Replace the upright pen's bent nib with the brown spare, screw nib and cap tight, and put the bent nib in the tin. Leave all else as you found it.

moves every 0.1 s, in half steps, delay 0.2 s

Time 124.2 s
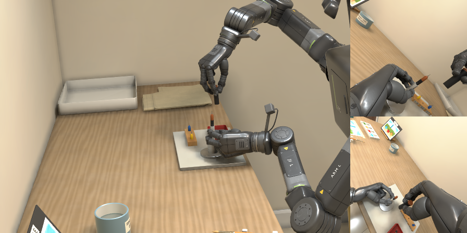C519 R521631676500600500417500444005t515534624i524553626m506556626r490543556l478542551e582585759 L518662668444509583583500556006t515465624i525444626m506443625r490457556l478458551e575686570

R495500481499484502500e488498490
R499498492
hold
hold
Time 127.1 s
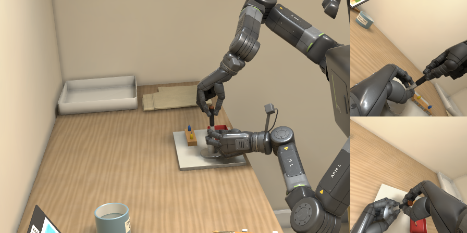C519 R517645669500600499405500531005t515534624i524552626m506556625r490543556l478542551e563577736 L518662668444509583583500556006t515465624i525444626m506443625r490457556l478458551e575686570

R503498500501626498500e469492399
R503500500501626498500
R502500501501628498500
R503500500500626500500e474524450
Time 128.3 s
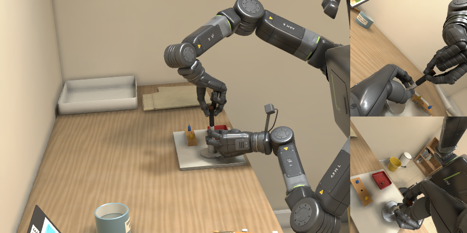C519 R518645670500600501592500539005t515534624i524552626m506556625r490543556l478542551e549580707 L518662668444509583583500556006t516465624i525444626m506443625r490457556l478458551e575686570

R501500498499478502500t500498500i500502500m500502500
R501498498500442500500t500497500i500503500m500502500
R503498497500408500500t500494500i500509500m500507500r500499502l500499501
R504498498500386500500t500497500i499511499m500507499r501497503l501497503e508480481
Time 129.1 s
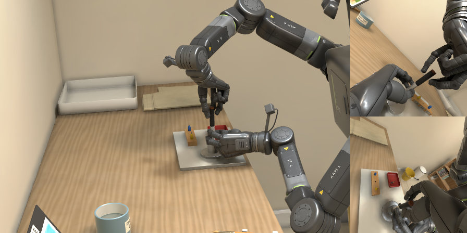C519 R518645670500600500554500584022t515528624i524564625m506565625r490541559l478540553e551578706 L518662668444509583583500556006t516465624i524444626m506443625r490457556l478458551e575686570

R503498500500382500500r500499504
R504498501502382501500r500500502e537472559
R504498501500382500500r500500501e528498582
R503496500500382500500
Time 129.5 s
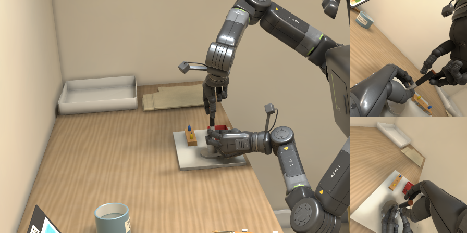C519 R518645669500600500479500598020t515529624i523564626m506565625r490540565l479539559e556571711 L518662668444509583583500556006t516465624i524444626m506443625r490457556l478458551e575686570

R503496500500382500500
R503498500500380500500
R503498500500380500500
R502498501500382500500e547556610
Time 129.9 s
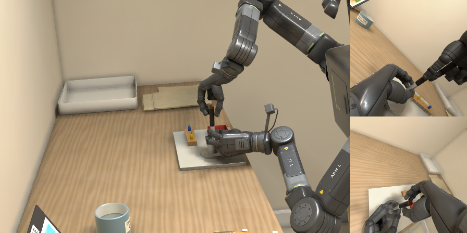C519 R518645669500600500417500555020t515529624i523564626m506564625r490540566l479539559e561573728 L518662668444509583583500556006t516465624i524444626m506443625r490457556l478458551e575686570

R502498501499392502500t500504500i500495500m500496500
R500496500499428502500t500505500i500494500m500495500
R500498500499466502500t500505500i500494500m500495500
R501498498500486500500t500505500i500494500m500494500
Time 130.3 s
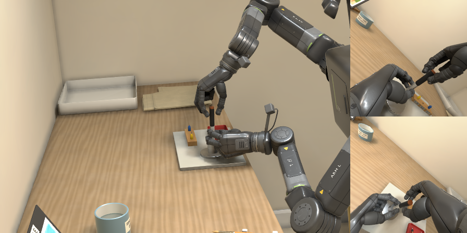C519 R518645670500600500402500482019t515530624i523564626m506564625r490540566l479539559e569582748 L518662668444509583583500556006t516465624i524444626m506443625r490457556l478458551e575686570

R501498498500492500500t500505500i500494500m500495500
R501498498500492500500t500500499i500499500m500497500
R501498498500506500500t500505498i499497498m500498498
R503500500501546498500t501510496i499496497m500497497r500500498l500501498e477492474
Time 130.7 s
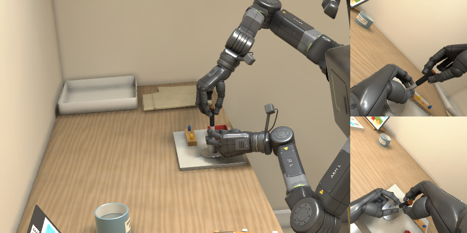C519 R518645670500600500406500465008t515534625i524557626m506558626r490540566l479539559e571585751 L518662668444509583583500556006t515465624i524444626m506443625r490457556l478458551e575686570

R503498497501590498500t501513496i499494497m500495497r500500497l501500497
R502498494500616500500i499494498
R501496496502624501500r500500497l501501497
R501498496502626501500r500500497l501500497e454450382
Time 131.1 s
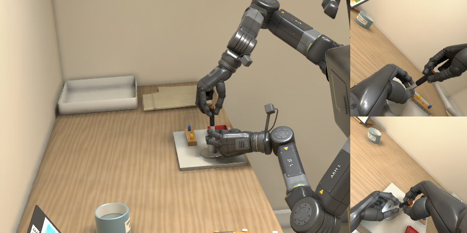C519 R518645670501600500401501490006t515536624i524557625m507558625r490540564l479539558e567584747 L518662668444509583583500556006t516465624i524444626m506443625r490457556l478458551e575686570

R500498497502628501500e462454376
R500496497502626501500r500500497l500500498
R501496498500626500500
R501498498500626500500
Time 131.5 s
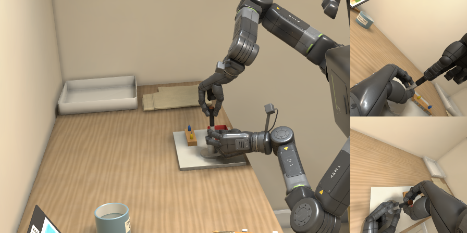C519 R518645669500600500424500565006t515536624i524556625m507558625r490540561l479539554e559575726 L518662668444509583583500556006t516465624i524444626m506443625r490457556l478458551e575686571

R500498500500626500500r500501498l500501498
R500498500501626498500
R500498500500624500500
R500498500500626500500r499501499l500501499
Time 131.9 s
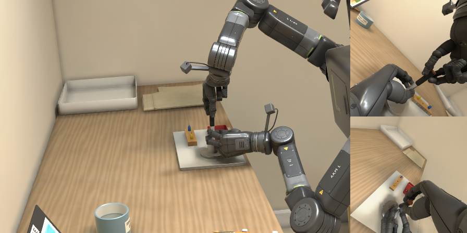C519 R518645669499600500495500600006t515536624i524556625m507558625r490540558l479540553e553576710 L518662668444509583583500556006t516465624i524444626m506443625r490457556l478458551e575686571

R502498501500624500500
R502498501500624500500e494516511
R502498501500612500500t501507498i499496499m499496498
R502496501500570500500t500502500i500499500m500499500
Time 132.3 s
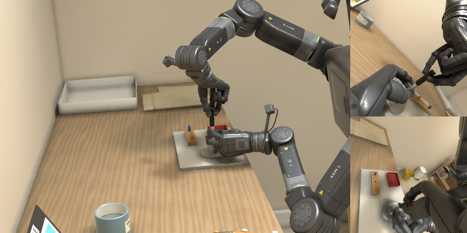C519 R517645669500600500570500572006t515536624i524556625m507558625r490542557l478541551e549582706 L518662668444509583583500556006t516465624i525444626m506443625r490457556l478458551e575686570

R502498501500526500500t500499500i500501500m500501500
Rt500499500i500501500m500501500
Rt500498500i500502500m500502500
R503498497499498502500t500497500i500502500m500502500
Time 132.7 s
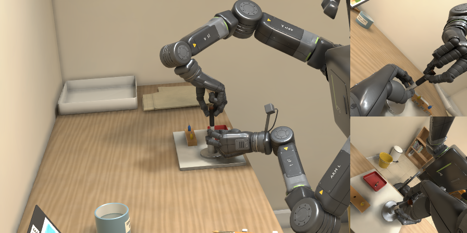C519 R517645670500600500596500528008t515535624i524557626m507559626r490542557l478541551e548583709 L518662668444509583583500556006t516465624i525444626m506443625r490457556l478458551e575686570

Rt500495500i500506500m500505500r500500502l500499501
Rt500497500i499506499l500499503
Rt500498500r500499506
R502498501500492500500i500501500r500499504l501499506
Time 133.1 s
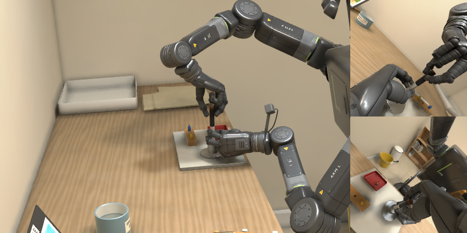C519 R517645669500600500596500529014t515532624i524561626m507562626r490542557l478541551e548583709 L518662668444509583583500556006t516465624i524444626m506443625r490457556l478458551e575686570

R503498500500456500500l500500504
R504498498500416500500r500500502l500500503
R505498497500388500500r500500502l500500502
R504496498502382501500e510478490
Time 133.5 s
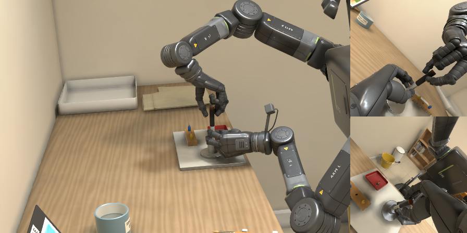C519 R517645670500600500593500538019t515530624i524565625m507565626r490541562l478540557e548583709 L518662668444509583583500556006t516465624i524444626m506443625r490457556l478458551e575686570

R503496500502378501500r500500502
R503496500502380501500r500500502e520468511
R503498500500380500500l501499501e532456524
R503498500500380500500
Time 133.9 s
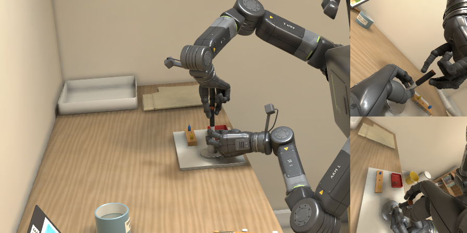C519 R518645669499600500542500591019t515530624i524564626m507565626r490541564l478540559e550579707 L518662668444509583583500556006t516465624i524444626m506443625r490457556l478458551e575686570

R504498501501382498500e533474555
R503498500500380500500
R503496500500382500500
R504498501500380500500
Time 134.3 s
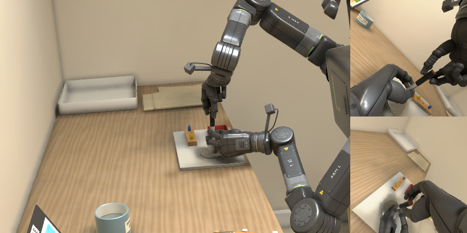C519 R518645669500600500465500594019t515530624i524564626m507565626r490540566l479539560e556573714 L518662668444509583583500556006t516465624i524444626m506443625r490457556l478458551e575686570

R503496503502380501500
R503498503500380500500
R502498501500382500500
R502498501499388502500t500502500i500497500m500496500
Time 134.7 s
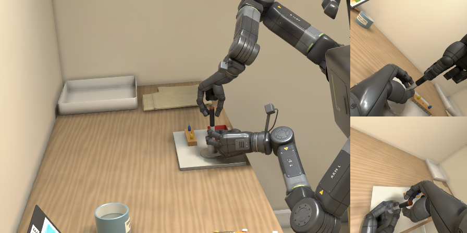C519 R518645669500600500409500542019t515530624i524564626m507565626r490540566l479539560e562576732 L518662668444509583583500556006t516465624i524444626m506443625r490457556l478458551e575686570

R502498501499420502500t500504500i500494500m500494500
R502498501499458502500t500504500e520520532
R501498498500484500500t500504500i499494500m500494500
R500498497500490500500t500504500i499494500m500494500
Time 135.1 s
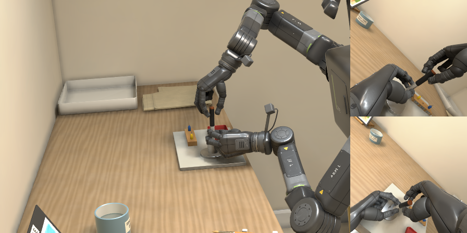C519 R518645670500600500404500474015t515531624i524562626m507562626r490540566l479539560e569586750 L518662668444509583583500556006t516465624i524444626m506443625r490457556l478458551e575686570

R501498498500492500500t500499500m500494499
R503500500500500500500t500503499i500498499m500498499
R504500498500538497500t501509497i499497498m499497497r500500498l500501498e482490478
R503500497500580497500t501514496i499495498m499496497r500500497l501500497
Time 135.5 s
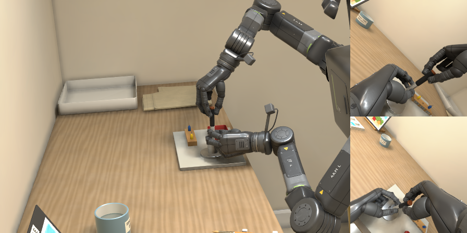C519 R518645670499600500407499465008t515533625i524557626m507557626r490540566l479539560e571587752 L518662668444509583583500556006t515465624i524444626m506443625r490457556l478458551e575686570

R502498494500612500500t501512496
R501496496502622501500i499494498m500494498r500500497l501500497
R501498496502628501500t501510497r500500497e448452380
R500498497502626501500l500500498
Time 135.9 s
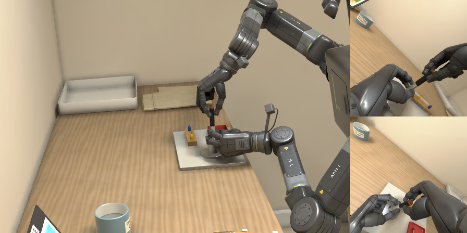C519 R518645670501600499400501504006t515535624i524556626m506557625r490540563l479539557e565583744 L518662668444509583583500556006t515465624i524444626m506444625r490457556l478458551e575686570

R500498497502626501500r500500497l500500498
R501498498501626498500e470484395
R501498498501624498500r500501497l500501498e487472399
R501496498500626500500
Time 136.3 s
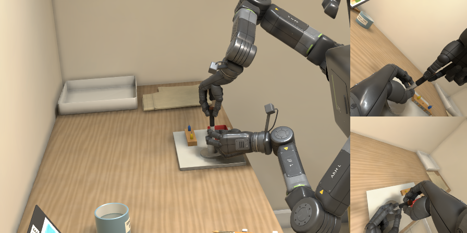C519 R518645669499600499435500576006t515535624i524556625m506557626r490540560l479539555e556576723 L518662668444509583583500556006t516465624i524444626m506444625r490457556l478458551e575686570

R500496497500626500500e482506434 Lt502478492i496515494
R500500500500624500500r500501498l500501499
R499498502500624500500
R502498501500624500500
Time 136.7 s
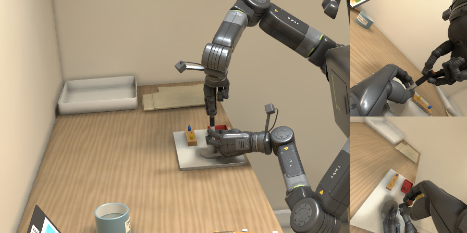C519 R518645669500600500511500599006t515535624i524556625m506557626r490541558l479540553e553574707 L518662668444509583583500556006t516465624i524444626m506443625r490457556l478458551e575686571

R502498501500624500500r500502499l500501499
R502498501500620500500t500509498i499496499m500496498r500501500
R502498501500580500500t500503499i500498499m500498499
R502498501499534502500t500499500i500501500m500501500r500499500l500499501
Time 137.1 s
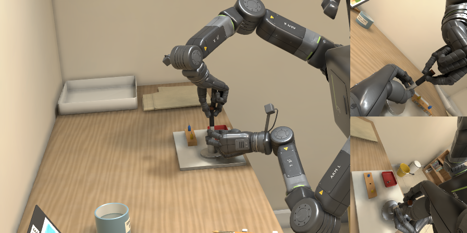C519 R517645669500600500580500560006t515535624i524556625m506557626r490542556l478541551e550579705 L518662668444509583583500556006t515465624i524444626m506443625r490457556l478458551e575686570

R503498500499500502500m500501500r500499500
R501498498500486500500t500498500i500502500m500502500
R501498498500454500500t500498500i500502500m500502500
R501498498500416500500t500495500i500506500m500506500r500500501
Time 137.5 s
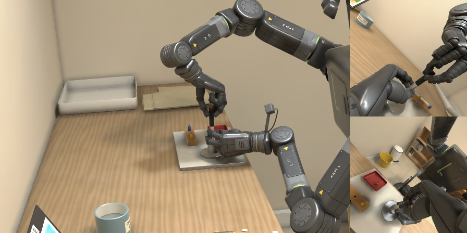C519 R517645670500600500596500529009t515533624i524557626m507558626r490542556l478541552e549581708 L518662668444509583583500556006t515465624i524444626m506443625r490457556l478458551e575686570

R504498498500388500500t500496500i499507499m500507499r500499504l501499504e506482479
R505498497500380500500t500498500i499505500m500504499l501499503
R504496498502382501500r500499507
R503496500500382500500l501498503e519474521
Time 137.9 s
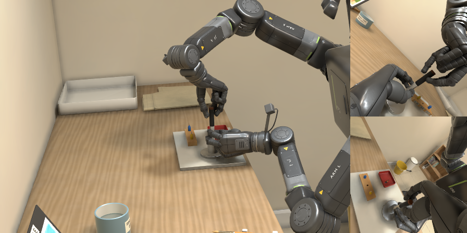C519 R517645669500600499573500568018t515530624i524563625m507564626r490541558l478540553e549580705 L518662668444509583583500556006t515465624i524444626m506443625r490457556l478458551e575686570

R503498500500382500500i500499500
R503498500500380500500r500500502
R503498500502380501500r500500502l500500501
R504496501502382501500l500501501e530490574
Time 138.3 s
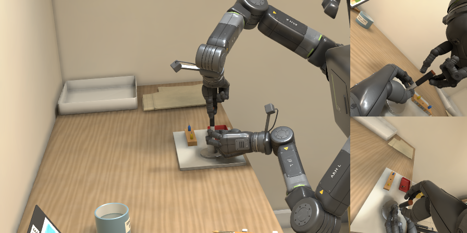C519 R518645669500600500505500600020t515529624i523565626m507565625r490540564l479538557e553575708 L518662668444509583583500556006t515465624i524444626m506444625r490457556l478458551e575686570

R504498501500382500500
R504498501500382500500l500501501
R502498501500382500500l500500501e541526608
R502498501500382500500l500500501
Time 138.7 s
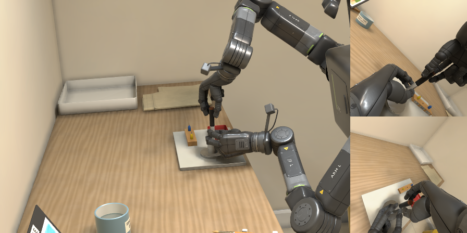C519 R518645669500600500433500574020t515529624i524564626m507565625r490540566l479539558e558573722 L518662668444509583583500556006t515465624i524444626m506443625r490457556l478458551e575686570

R502498501500382500500
R502498501499386502500t500502500i500497500m500498500e548556599
R502498501499416502500t500505500i500494500m500495500
R502496501499454502500
